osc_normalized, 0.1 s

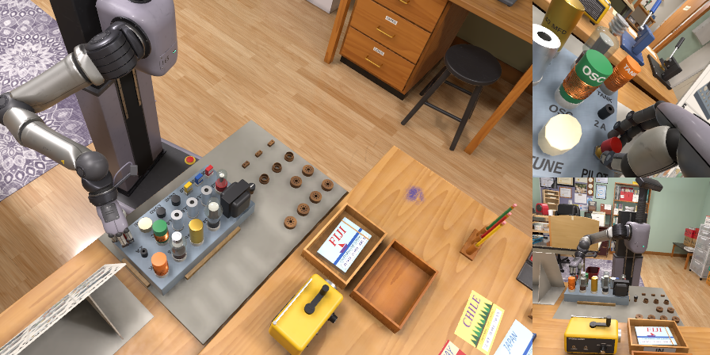R 294 -471 92, 9 0 -100, 76 -64 7, 12, tips 12 26 104, 20 51 105, 5 49 105, -8 35 48. Base. Camera 723 -790 1089, -17 54 -82, 89 44 11

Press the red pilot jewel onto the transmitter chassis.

[0.001, 0.000, -0.006, 0.000, 0.000, 0.000, 1.00, 0.000, 0.000, 0.000, 0.000, 0.000, 0.000, 0.000, 0.000, 0.000, 0.000, 0.000, 0.000, 0.000, 0.000, 0.000]
